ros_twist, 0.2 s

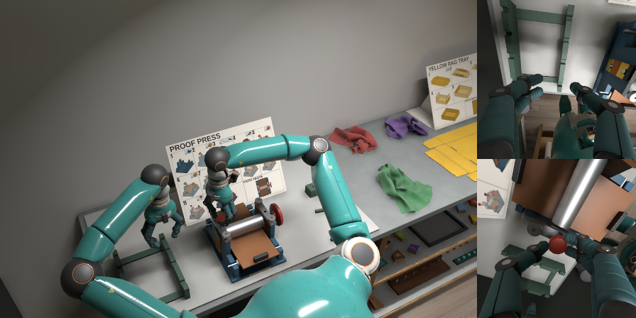R 452 -19 185, 0 0 -100, -93 -36 0, 23, tips 0 -20 145, 12 19 146, -12 20 146. L 458 167 202, 0 0 -100, -6 -100 0, 42, tips 0 30 145, 12 -29 147, -12 -29 147. Base. Camera -371 443 1177, 65 -42 -63, -54 -84 0

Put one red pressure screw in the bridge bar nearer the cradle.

right_twist: {linear: {x: 0.000, y: 0.000, z: 0.000}, angular: {x: 0.00, y: 0.00, z: 0.00}}
right_gripper: {position: 0.029}
right_thumb: {thumb_x: 0.000, thumb_y: -0.016, thumb_z: 0.001}
right_index: {index_x: 0.000, index_y: 0.010, index_z: 0.001}
right_middle: {middle_x: 0.000, middle_y: 0.016, middle_z: 0.001}
left_twist: {linear: {x: 0.000, y: 0.000, z: 0.000}, angular: {x: 0.00, y: 0.00, z: 0.00}}
left_gripper: {position: 0.042}
left_thumb: {thumb_x: 0.000, thumb_y: 0.000, thumb_z: 0.000}
left_index: {index_x: 0.000, index_y: 0.000, index_z: 0.000}
left_middle: {middle_x: 0.000, middle_y: 0.000, middle_z: 0.000}
cmd_vel: {linear: {x: 0.000, y: 0.000}, angular: {z: 0.00}}
